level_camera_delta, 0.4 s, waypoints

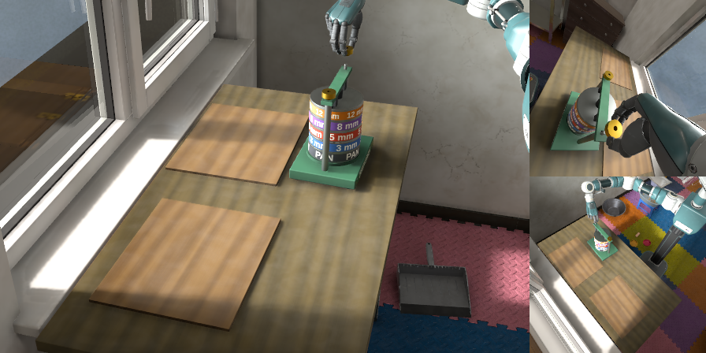R 214 754 1810, 0 100 1, -64 0 -77, 27, tips 15 23 125, 24 66 125, 6 65 126, -10 43 56, -22 41 51. Base. Camera 1052, 0 54 84, 100 0 0

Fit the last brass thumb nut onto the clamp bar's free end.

R500525499499500500485t502522494i499490497m499489496r500500500l501500500 B500500500
